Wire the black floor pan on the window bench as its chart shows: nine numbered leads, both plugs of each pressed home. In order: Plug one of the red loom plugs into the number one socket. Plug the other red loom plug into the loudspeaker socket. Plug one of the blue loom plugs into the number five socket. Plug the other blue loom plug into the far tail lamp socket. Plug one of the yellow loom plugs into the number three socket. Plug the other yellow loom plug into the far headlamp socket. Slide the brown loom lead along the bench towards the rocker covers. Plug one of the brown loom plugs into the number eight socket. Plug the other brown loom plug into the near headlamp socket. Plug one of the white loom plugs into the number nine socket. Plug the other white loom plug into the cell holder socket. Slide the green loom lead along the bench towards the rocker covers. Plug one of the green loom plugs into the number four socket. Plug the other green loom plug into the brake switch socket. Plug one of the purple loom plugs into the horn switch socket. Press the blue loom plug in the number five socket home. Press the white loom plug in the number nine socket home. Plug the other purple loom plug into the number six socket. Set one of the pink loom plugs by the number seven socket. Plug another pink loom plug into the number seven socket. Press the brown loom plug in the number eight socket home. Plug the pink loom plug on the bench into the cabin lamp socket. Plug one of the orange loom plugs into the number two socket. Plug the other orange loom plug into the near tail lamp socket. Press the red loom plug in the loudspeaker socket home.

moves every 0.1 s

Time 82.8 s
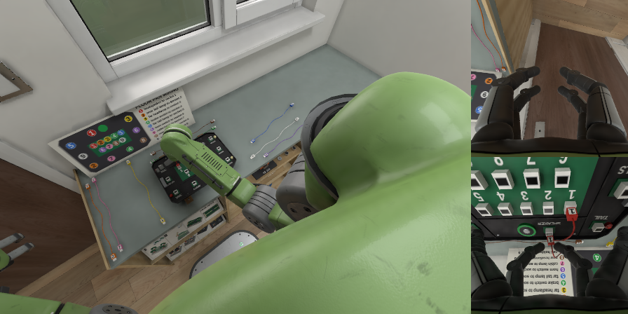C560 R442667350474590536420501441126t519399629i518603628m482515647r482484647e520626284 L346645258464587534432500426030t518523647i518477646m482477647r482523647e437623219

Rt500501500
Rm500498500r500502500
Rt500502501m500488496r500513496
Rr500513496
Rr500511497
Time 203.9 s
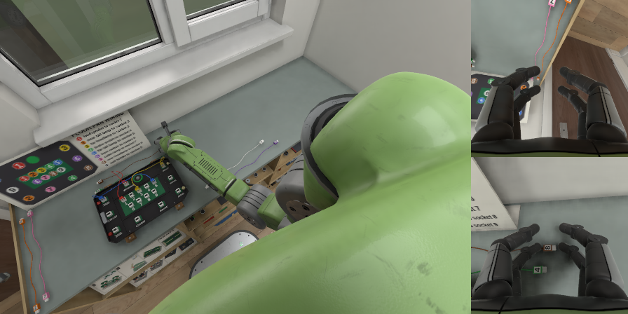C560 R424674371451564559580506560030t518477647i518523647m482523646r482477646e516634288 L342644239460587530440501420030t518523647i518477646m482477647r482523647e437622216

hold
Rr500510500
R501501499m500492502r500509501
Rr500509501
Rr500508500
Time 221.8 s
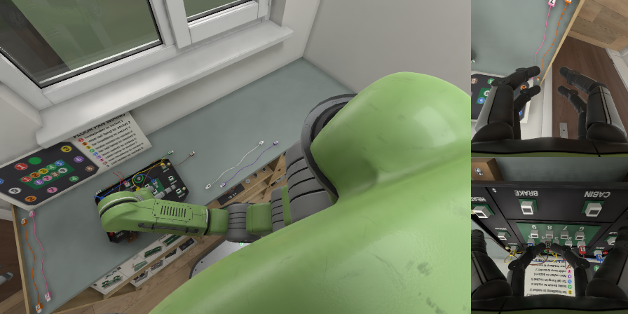C560 R419668303479590539420507440126t518398629i518603628m482508644r482486647e506636276 L342646239460587530440501420030t518523647i518477646m482477647r482523647e437624216

hold
hold
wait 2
R501500499500501501500
hold
R501501499500502502500
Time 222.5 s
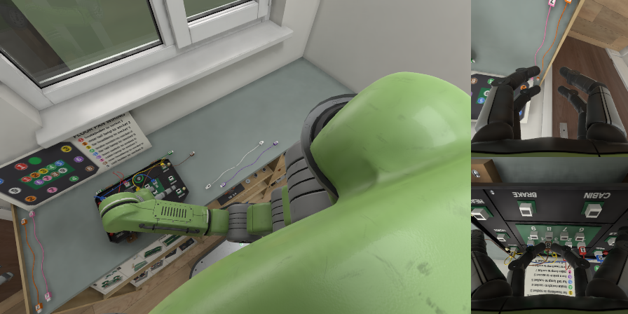C560 R419669302478589539420506441126t518398629i518603628m482508644r482486647e506637276 L342646239460587530440501420030t518523647i518477646m482477647r482523647e437624216

R501502499
R501504499500501501500
R501504499
R501504500
R501504500
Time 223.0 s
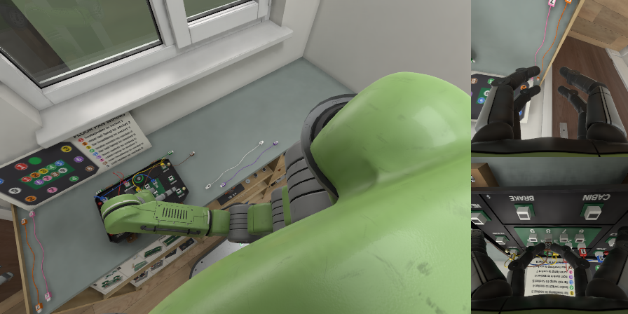C560 R419670302477589540419505442126t518398629i518603628m482508644r482485647e507637276 L342646239460587530440501420030t518523647i518477646m482477647r482523647e437624216

hold
hold
hold
Rm500509502r500494500
Rm500512502r500491500
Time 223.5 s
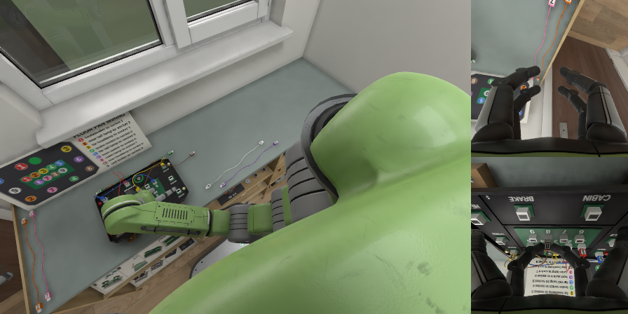C560 R419671302477589540419505442126t518398629i518603628m482509644r482483647e507637276 L342646239460587530440501420030t518523647i518477646m482477647r482523647e436624217

Rm500512502r500490500
Rt500499500m500507502r500494500
Rm500498501r500501500
Rm500494501r500504500
Rt500501500m500493500
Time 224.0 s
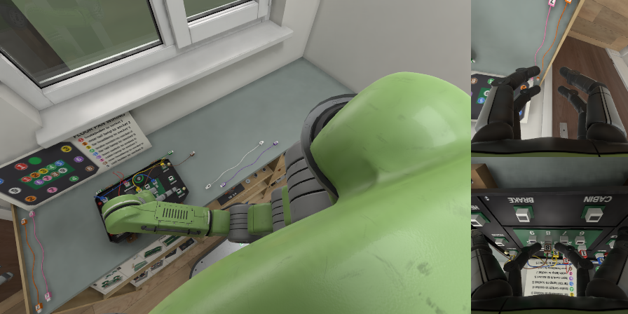C560 R419671302477589539419505442126t518397629i518603628m482515646r482478647e507637276 L342646239460587530440501420030t518523647i518477646m482477647r482523647e437624216

hold
Rt500501500
Rt500502501
hold
Rr500501500
hold
R501497500
R501494501
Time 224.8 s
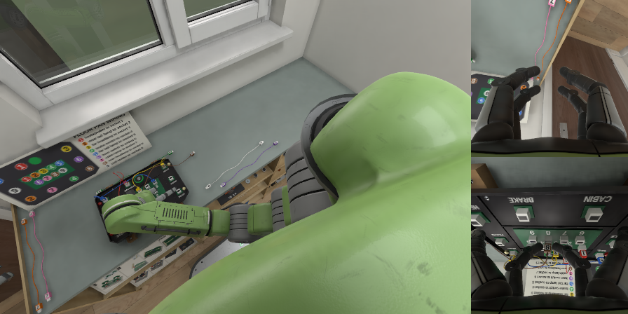C560 R419671302478589539419505442126t518400630i518603628m482512646r482480647e507637276 L342646239460587530440501420030t518523647i518477646m482477647r482523647e437624216

R501492502
R500491502500500501500
R500492503499499503500
R500494503497499504500
R501497502
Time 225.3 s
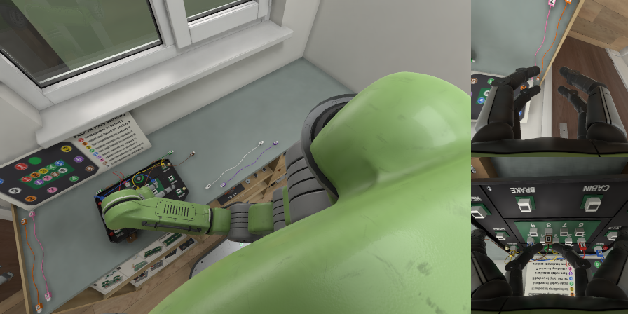C560 R419667304474589537419501441126t518400630i518603628m482512646r482481647e508637276 L342646239460587530440501420030t518523647i518477646m482477647r482523647e437624216

hold
hold
hold
R501499500m500495499r500511499
hold
Rr500511499
